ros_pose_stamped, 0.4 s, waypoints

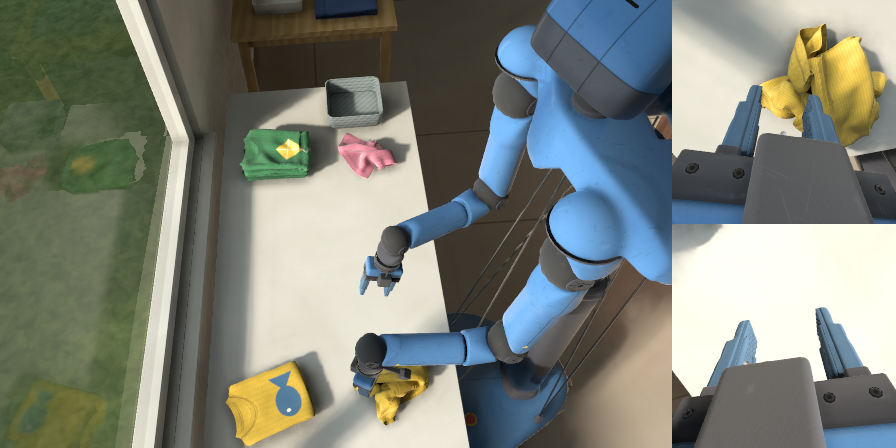R 414 -39 176, 24 9 -97, 97 -2 24, 59. L 452 217 135, 3 0 -100, -48 -88 -2, 42. Base. Camera 492 757 1676, 1 -56 -83, -100 5 -5
right_pose: {position: {x: 0.4139, y: -0.0386, z: 0.1762}, orientation: {x: 0.703, y: 0.699, z: 0.118, w: 0.053}}
right_gripper: {position: 0.0595}
left_pose: {position: {x: 0.4521, y: 0.2167, z: 0.1352}, orientation: {x: -0.968, y: 0.249, z: -0.014, w: 0.005}}
left_gripper: {position: 0.0417}
base: {forward: 0.0000, left: 0.0000, turn_left: 0.000}

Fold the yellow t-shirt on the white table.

right_pose: {position: {x: 0.4019, y: -0.0782, z: 0.1758}, orientation: {x: 0.701, y: 0.696, z: 0.146, w: 0.055}}
left_pose: {position: {x: 0.4538, y: 0.1954, z: 0.1094}, orientation: {x: -0.996, y: 0.092, z: 0.001, w: -0.001}}
left_gripper: {position: 0.0377}
